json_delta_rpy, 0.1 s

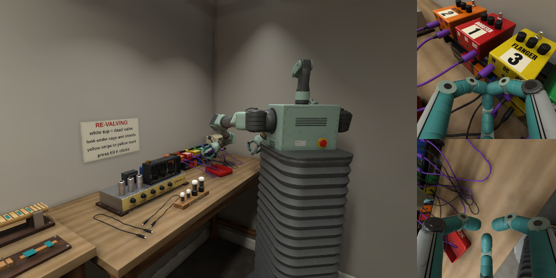R 484 89 120, 42 38 -82, -61 -56 -57, 20, tips 0 -18 133, 15 9 132, -15 9 133. L 590 427 78, -3 85 -52, 81 33 49, 2, tips 0 9 131, 6 -2 134, -11 -4 133. Base. Camera -987 567 482, 98 -11 -17, -11 -99 1

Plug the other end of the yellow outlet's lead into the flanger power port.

{"left": {"position": {"x": 0.7, "y": 0.8, "z": -0.2}, "grip": 0.00, "thumb": {"thumb_x": 0.0, "thumb_y": -1.5, "thumb_z": -1.0}, "index": {"index_x": -1.5, "index_y": 0.5, "index_z": -1.5}, "middle": {"middle_x": 1.5, "middle_y": 1.0, "middle_z": -1.5}}}
